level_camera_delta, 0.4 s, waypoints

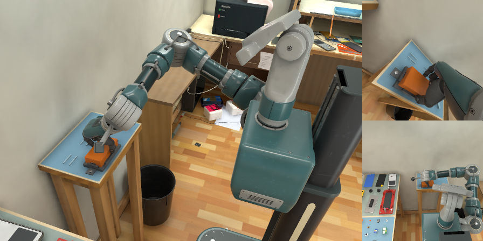R -215 629 648, 6 97 23, -94 -2 34, 31, tips 11 15 124, 15 76 125, 7 45 63, -10 43 56, -22 41 51. Base. Camera 661, 3 62 79, 100 -5 0

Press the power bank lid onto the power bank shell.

R501516499500499500485t507534492i504468490m500500500r500500500l500500500 B500500500
